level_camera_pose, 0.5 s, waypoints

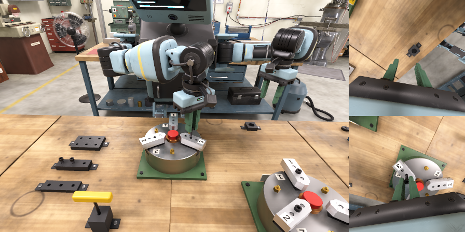R 58 325 446, 0 100 0, -84 0 -54, 12. L 375 309 625, 0 100 0, -48 0 88, 44. Base. Camera 480, 1 54 84, 100 -2 0
R515581362500600500416500446012 L594577406500600500452500588044 B500500500

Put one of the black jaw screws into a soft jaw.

R515584362500600500416500445000
